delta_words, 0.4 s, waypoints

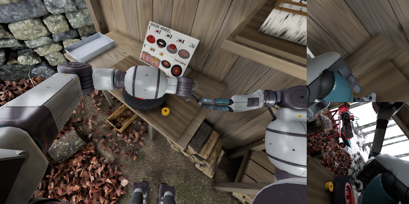R 292 473 315, -47 68 56, -88 -32 -35, 119, tips 21 -14 152, 33 119 156, 0 140 152. L 217 615 472, -2 99 17, -61 12 -79, 5, tips 21 -40 153, 24 -76 155, 9 -55 93. Base. Head 5 56. Camera 1527, 0 83 56, 100 0 0

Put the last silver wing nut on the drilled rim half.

R right 2 down 3 near 1 tipright 1t500500500i498510497m509483504 L left 2 up 2 away 1 tipnear 5 cw 1 tipright 4 open 1t500500500i500500500m500501500 B500500500 E499500
